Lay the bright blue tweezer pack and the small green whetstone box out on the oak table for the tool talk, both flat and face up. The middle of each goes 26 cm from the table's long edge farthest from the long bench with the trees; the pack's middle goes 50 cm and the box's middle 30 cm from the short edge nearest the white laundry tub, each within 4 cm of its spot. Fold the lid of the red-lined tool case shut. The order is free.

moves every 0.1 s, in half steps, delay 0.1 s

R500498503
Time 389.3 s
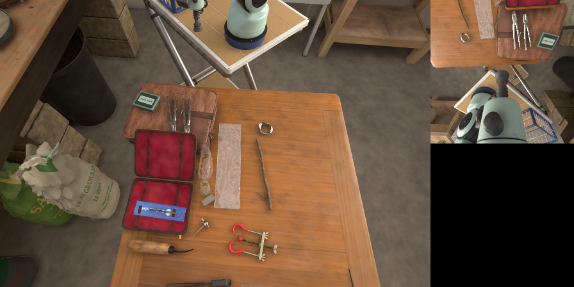C565 R488595377502599483400501491040e542508451

R490510503497500500500
R472530503494502499500
R456548505488508497500
R445560506476514495500
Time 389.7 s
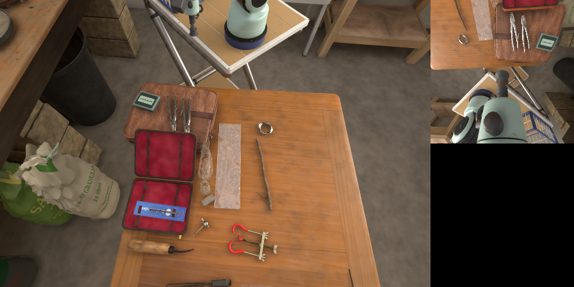C565 R484600377503598480400502492040e539507449

R442564505468516496500
R445560506466516498500
R448556506467516499500
R452552505466514500500
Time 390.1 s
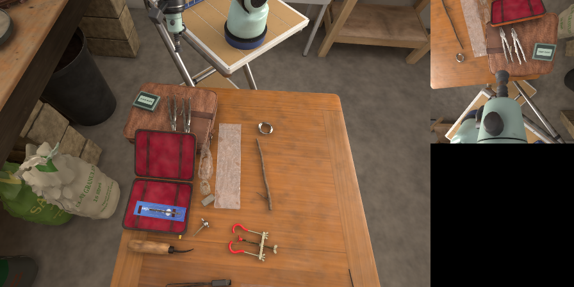C565 R472614378503591458400504503040e526507444

R448556506471516504500
R438564506482520506500
R432568505498520507500
R435566506514522512500
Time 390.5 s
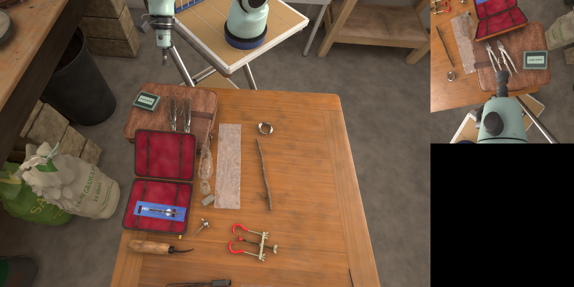C565 R459628379493582443401503517040e507511440

R440560506522522514500
R444552504523520511500
R445548503524520510500
R448548503526520508500
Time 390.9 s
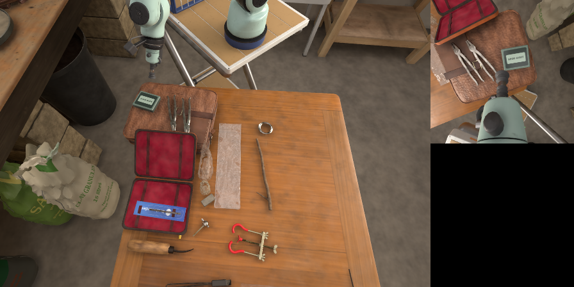C565 R445642380479589459405492532040e494516428

R455550503526518508500
R470548502518512507500
R486542501510506503500
R494524502504502502500
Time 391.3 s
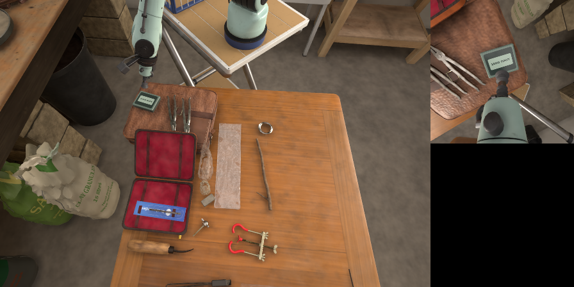C565 R436653380471593476410482540040e494525406

hold
hold
hold
hold
hold
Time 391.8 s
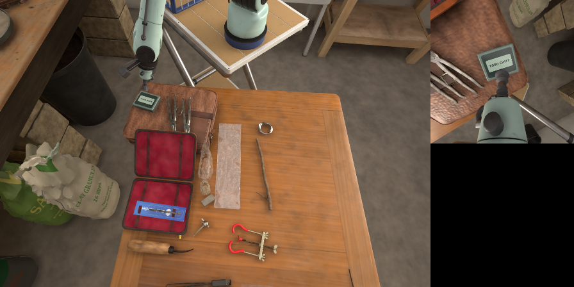C565 R436655380470593477410481540040e493527403

R501496504
hold
R501496504
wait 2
R498500501502500499500
R495510496507500490500
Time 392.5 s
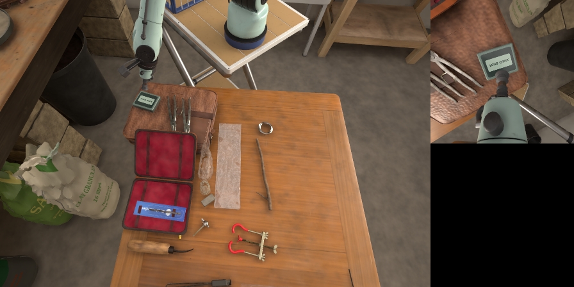C565 R436655380470593477410481540040e493527403

R493522490513500481500e502532449
R492530489516500478500e494540445
R491532491516500478460e490544448
R495530496514500482500e486540461
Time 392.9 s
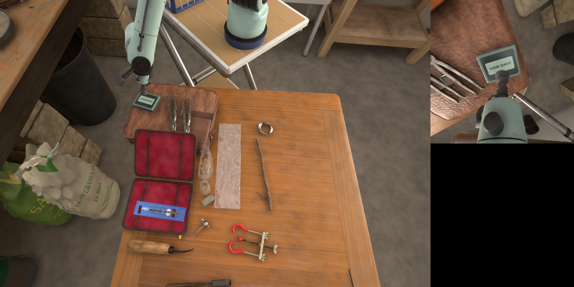C565 R434659378482597485408488538040e493533394

R497526500511500487500
R501522502505500494500
R501518502
R500512503
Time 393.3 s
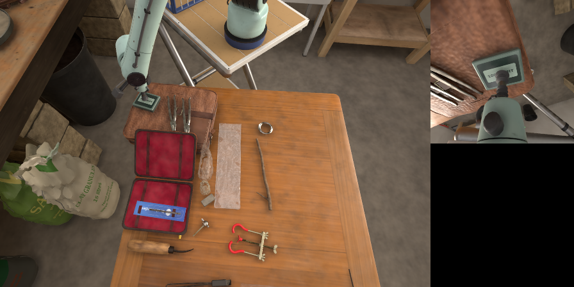C565 R434666377492599494408495538000e490540387

R500510503
hold
R502504503
R502496503
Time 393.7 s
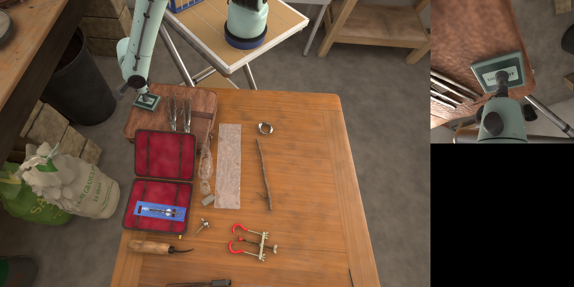C565 R433668377492599494408495538000e489541386

R502486503
R501470502495500504500
R503456500491500509500
R507450500486500518500
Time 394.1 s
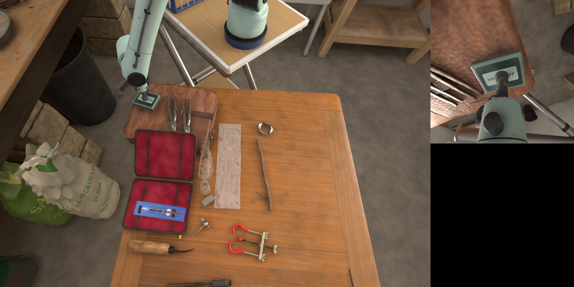C565 R434665377491599492408494538000e491539388

R509452499484500522500
R506470501491500514500
R501490502496500505500
R500498500
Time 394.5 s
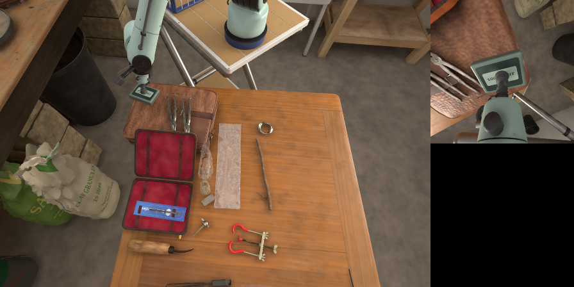C565 R435656377479596484409486539000e496531395

hold
hold
hold
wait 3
R506476498500500503500
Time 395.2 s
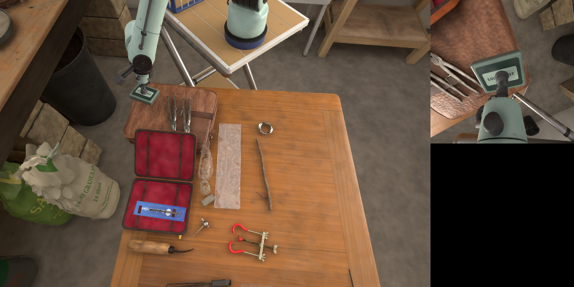C565 R435656377478596483409486539000e496531395

R516452495500498510500
R540448491496496522500
R561454482495494531500
R573466479492492533500
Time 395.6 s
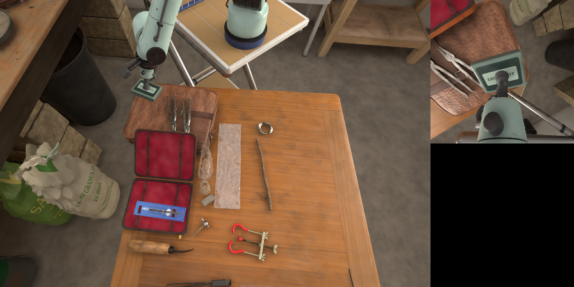C565 R442647375468593481410476537000e506526397

R580478474492488533500
R586486472490484530500
R595490470489482525500e568492508
R598494468491480514500e562492514
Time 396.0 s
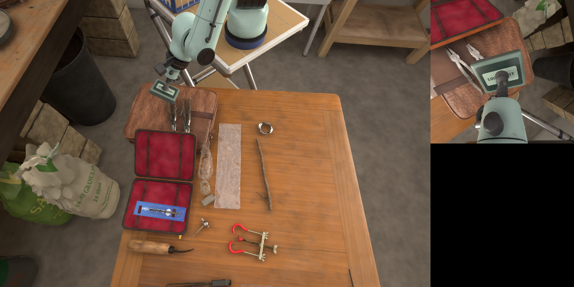C565 R460643369449581470415458531000e526522398

R601496466494478502500e553490521
R601496466496476495500
R602496467498476494500
R602498467498476494500
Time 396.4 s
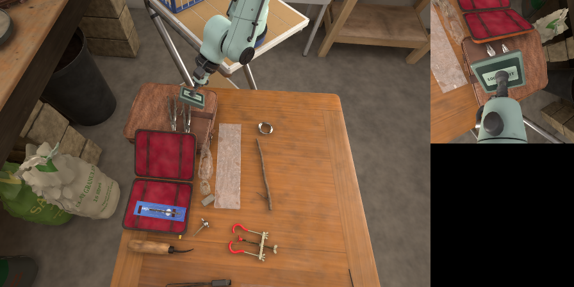C565 R483642361454578458411457517000e539520402

R602498467498476494500
R601498466498476494500
R601498466495476494500
R602498467494476495500
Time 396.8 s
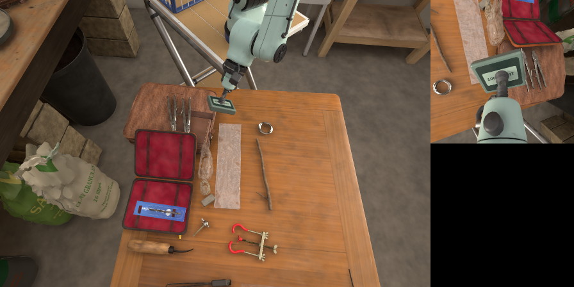C565 R506642353466579450408461501000e548519407

R602498467493476498500e535502511
R602498467493476498500e539506509
R602500467493478498500
R601506469495478496500
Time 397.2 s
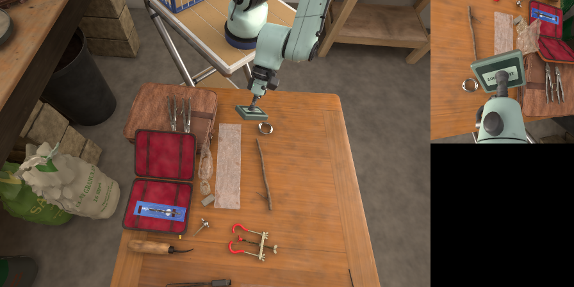C565 R530642346477577441408463486000e555519410

R599514470499476496500
R590524471511478495500
R581532476524480492500
R572540477530482493500
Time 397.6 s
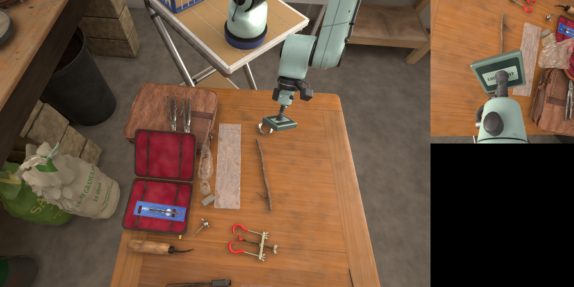C565 R551647339490581442411467470000e564523408

R565548480531484495500
R557556483532484496500
R550560483532482499500e559564462
R544566485533484501500e544566455
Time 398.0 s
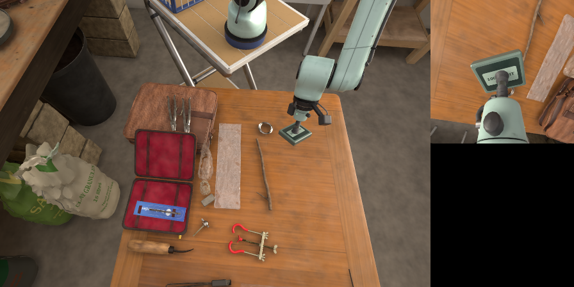C565 R565659335499593463415480451000e583535404

R541572488533486501500e538570450
R536578488529490499500e531576448
R530580490523494498500e524574448
R521568495512496499500
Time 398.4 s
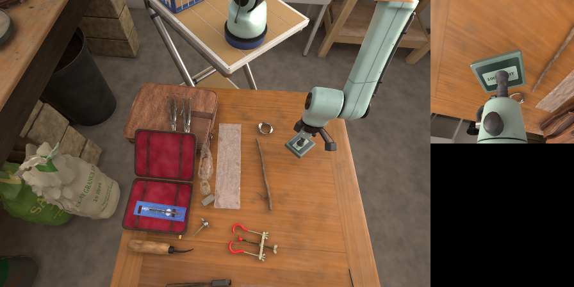C565 R574676332501599486420492440000e592551393

R508548497503498500500
R503528500
R498514501
R498504501
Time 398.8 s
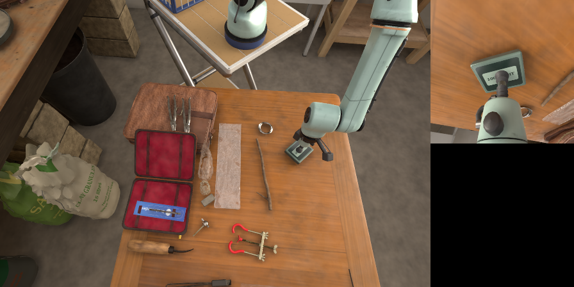C565 R576686331501599490421494439000e595561387

R498502501499500498530
hold
hold
hold
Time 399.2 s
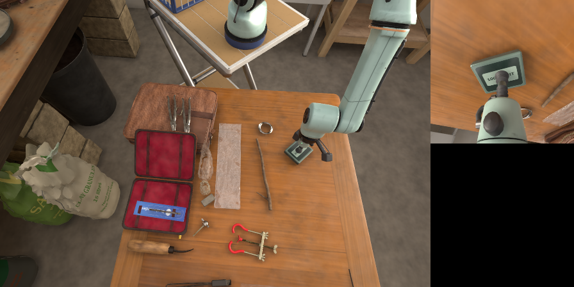C565 R576687331502599490421495439040e594561386

hold
hold
R497474502
R493448500497500500500
R482426496488500501500
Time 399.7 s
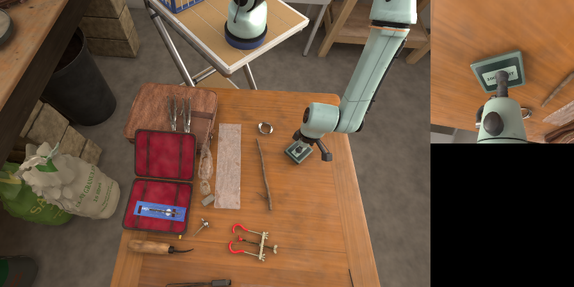C565 R576685331502599489421495439040e594560387

R470414490477500502500
R463414487470500502500
R458420486466500505500
R454424484466502508500
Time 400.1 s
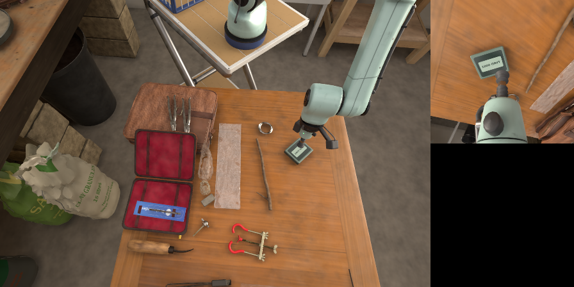C565 R570667329501597474421485440040e589546395

R450428482466502508500
R445434478465502510500
R438442476468502514500
R432452475469504515500
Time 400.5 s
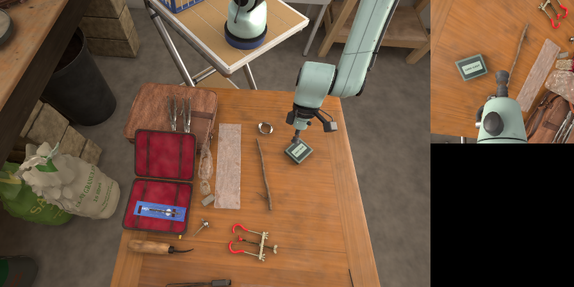C565 R559652324495586450422465448040e580534401

R424460474471506518500
R415470468481504519500
R407478464492504516500e481508474
R402488465498506514500e488518467
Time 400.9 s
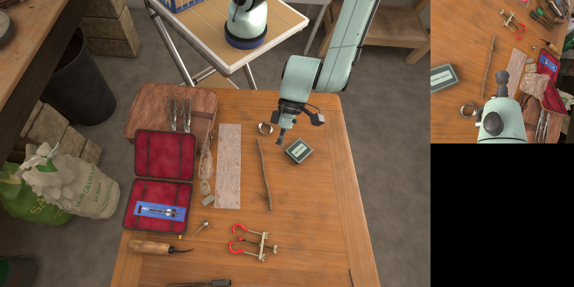C565 R542643318483574435427446459040e570531399

R402496465501506514500e485522459
R401498463503506515500e481526454
R402498465505506514500
R402496465504506512500
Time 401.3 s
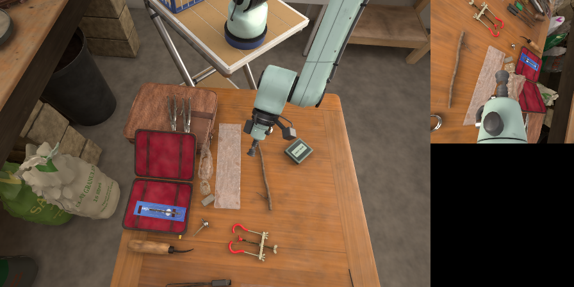C565 R521642309472572436431439461040e567535390

R404496463504506512500
R402498465504504512500
R404500463503504510500
R401502463503504510500
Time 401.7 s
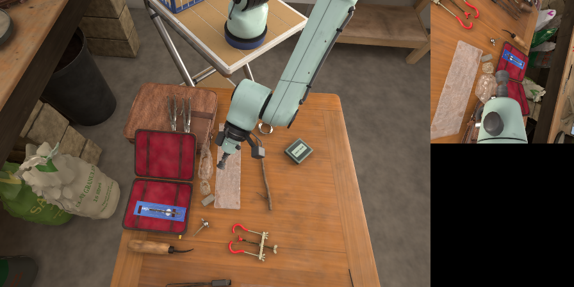C565 R499642300463571440436434462040e561542380

R405510465504504509500
R408522466505504506500
R412536468507504502500
R420548472514502492500
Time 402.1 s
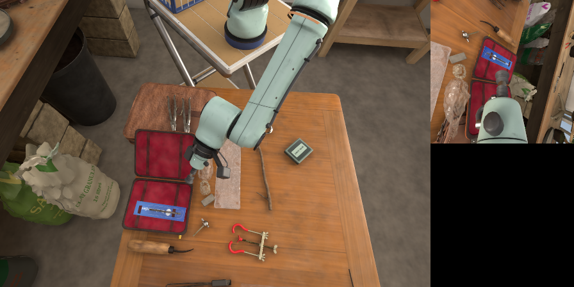C565 R478645291456570444439431461040e551551369

R431556476520498480500
R440560479521498475500e393538472
R447564482520496473500e392546475
R454568484519496471500e397556478
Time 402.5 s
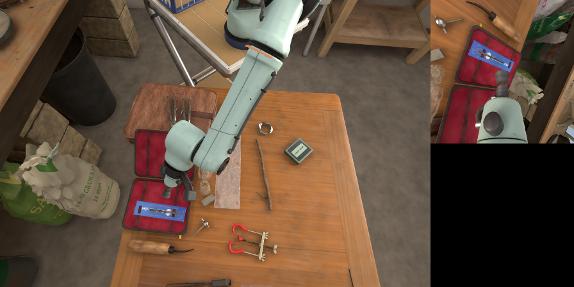C565 R462658285465582455431445453040e532562360

R459566488517496473500
R474558494511498482500
R489546498505498489500
R497524500
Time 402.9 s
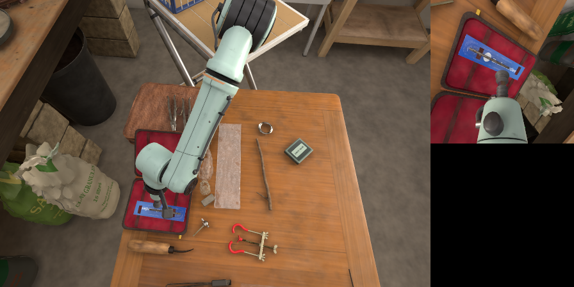C565 R453673281482592465424465445040e514575356

hold
hold
R500496503
hold
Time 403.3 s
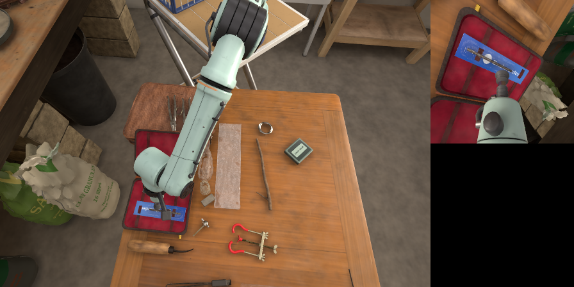C565 R452677281484593466424467444040e511577355

hold
R502496503
hold
hold
R501496502
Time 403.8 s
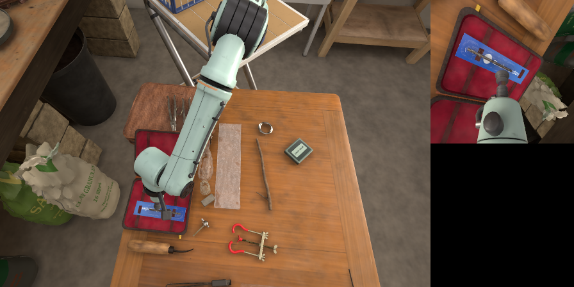C565 R452677281484593466424467444040e511577355

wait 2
R499506498511500495500
R495514494522500489500
R494520492526500488500
R495522494526500488460
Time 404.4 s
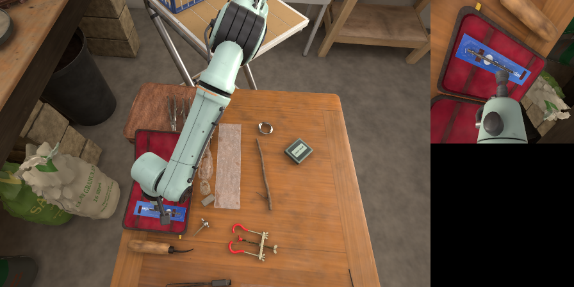C565 R452679280488596474423474442040e510583354

R496522498520500490500
R498518501514500492500
R500516503
R500516503502500499500
